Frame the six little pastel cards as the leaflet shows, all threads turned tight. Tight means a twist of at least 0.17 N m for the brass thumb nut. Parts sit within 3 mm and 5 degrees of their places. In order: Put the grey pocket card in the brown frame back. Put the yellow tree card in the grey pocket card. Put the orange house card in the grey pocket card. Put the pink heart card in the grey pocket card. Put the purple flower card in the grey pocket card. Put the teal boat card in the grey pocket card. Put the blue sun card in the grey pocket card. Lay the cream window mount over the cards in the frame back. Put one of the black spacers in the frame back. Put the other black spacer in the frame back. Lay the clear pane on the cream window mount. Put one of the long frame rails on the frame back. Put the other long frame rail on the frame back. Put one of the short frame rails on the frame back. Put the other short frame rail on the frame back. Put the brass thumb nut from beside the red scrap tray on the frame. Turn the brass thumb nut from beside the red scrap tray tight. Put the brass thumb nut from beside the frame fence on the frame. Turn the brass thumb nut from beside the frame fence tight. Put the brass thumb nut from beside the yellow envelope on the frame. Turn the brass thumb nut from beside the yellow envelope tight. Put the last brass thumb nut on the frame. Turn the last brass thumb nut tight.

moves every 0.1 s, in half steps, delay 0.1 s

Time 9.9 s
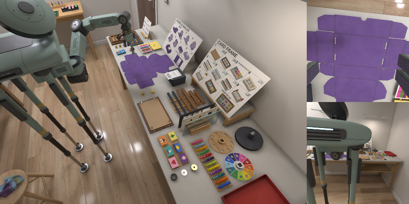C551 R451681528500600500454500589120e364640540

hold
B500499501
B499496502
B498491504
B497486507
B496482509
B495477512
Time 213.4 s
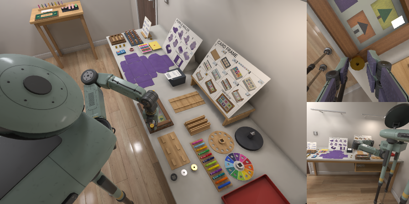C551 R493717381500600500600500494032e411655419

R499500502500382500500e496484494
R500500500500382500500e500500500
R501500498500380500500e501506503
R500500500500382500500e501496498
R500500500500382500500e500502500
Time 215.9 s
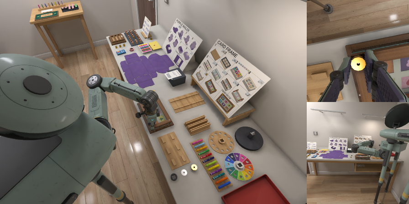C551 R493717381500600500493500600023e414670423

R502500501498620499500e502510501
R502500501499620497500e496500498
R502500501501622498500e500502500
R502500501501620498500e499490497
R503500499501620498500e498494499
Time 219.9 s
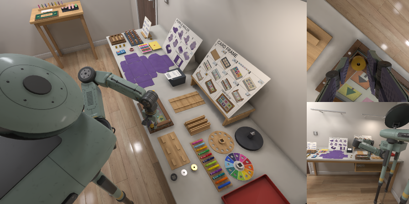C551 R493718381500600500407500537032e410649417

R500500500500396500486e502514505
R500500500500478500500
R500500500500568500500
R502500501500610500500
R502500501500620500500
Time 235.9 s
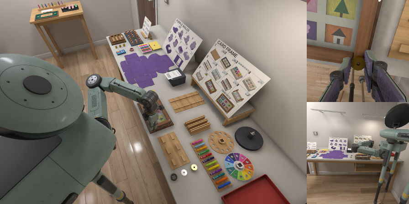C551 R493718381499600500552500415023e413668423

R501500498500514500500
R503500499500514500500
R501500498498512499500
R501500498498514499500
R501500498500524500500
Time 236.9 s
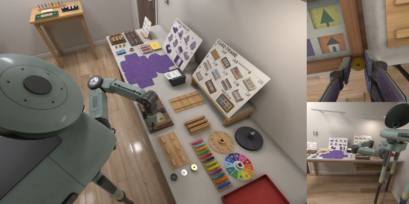C551 R493718381500600500518500402023e414672423

R500500500500536500500
R500500500500534500500
R500500500500526500500
R500500500500518500500
R500500500500494500500
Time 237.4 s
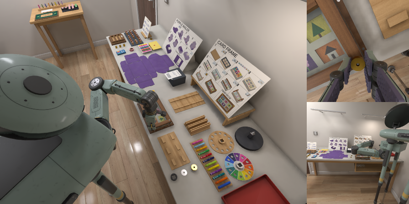C551 R493718381500600500489500401023e415674424

hold
hold
hold
hold
R500500500500498500511
hold
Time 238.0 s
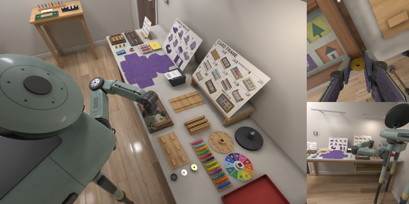C551 R493718381500600500491500400023e415675424

hold
hold
hold
hold
R498484504500496500500
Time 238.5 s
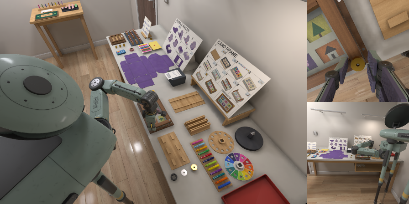C551 R493718381500600500492500400034e415675424

R499470506500490500500
R498470513500482500500
R500480518500476500500e487472494
R500488522499472502500e480458491
R501494521499472502500e479450488
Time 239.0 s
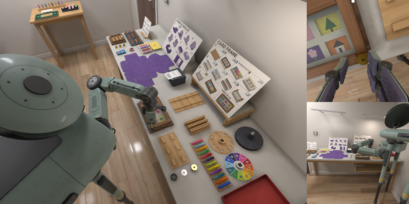C551 R493712384500600500507500400034e413670423

R499496520500474500500e481464489
R500496518501476498500
R500498518500476500500
R499498520500474500500
R499498526500468500500
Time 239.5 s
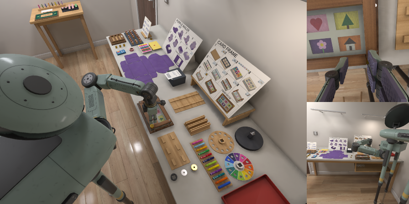C551 R493711389500600499530499405034e409663421

R499498535500458500500e485484490
R501500545500444500500e483480490
R502500552502432501500e485480490
R501500563502420501500e483480490
R499500571500410500500e484478488
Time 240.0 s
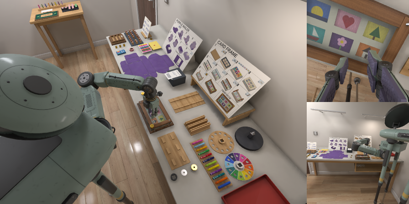C551 R493711400499600500572500430034e405659419

R499500581501398498500e482476487
R500500584502392501500e489490495
R501500587502388501500e499492497
R502502588502388501500e504484497
R500500589502388501500e506478496
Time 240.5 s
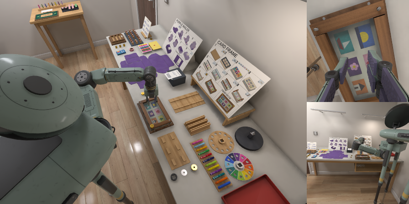C551 R493711422500600499598501519034e403655416

R500498589502388501500e510480498
R500500584503392499500e514480498
R501502580503396499500e518480500
R500502573502402501500e521482501
R501502563500416500500e521490503
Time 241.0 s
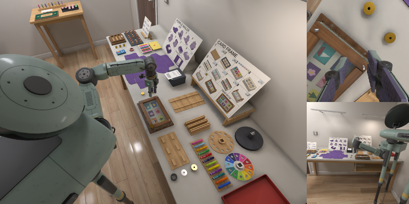C551 R493711445500600499537501593034e407650416

R501506554503428499500e517500506
R501508545503438499500e514512509
R500512533500452500500e510512507
R500514524500462500500
R501514521502466501500
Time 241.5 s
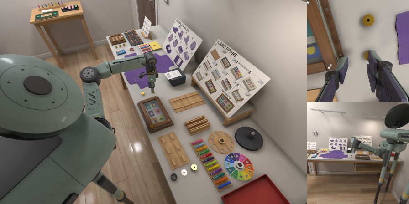C551 R493713457500600499481501598034e411651418

R500516518502466501506
R499520520500466500500
R501520521500466500500
R501516516500472500500e508498502
R500510509501482498500e504494500
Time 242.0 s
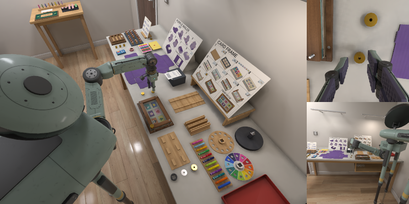C551 R493718462500600499451500587034e414653419

R500502504503492499500e500498500
R499502502
R500500500500500500500
hold
hold
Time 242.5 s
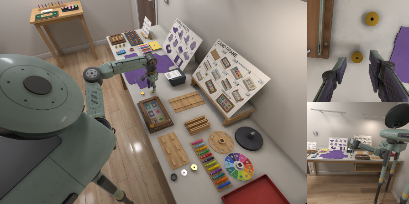C551 R493719463500600500446500584040e414652419

hold
R502514501
R504526502
R504532500
R503528499
R500524500
